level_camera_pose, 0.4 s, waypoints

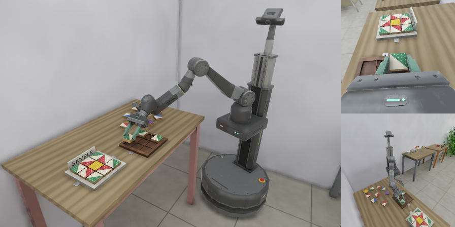R -216 605 991, -42 57 -70, -85 1 52, 49. Base. Camera 666, 0 43 90, 100 -1 0
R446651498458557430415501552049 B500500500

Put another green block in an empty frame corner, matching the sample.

R446653498458557430415500552039
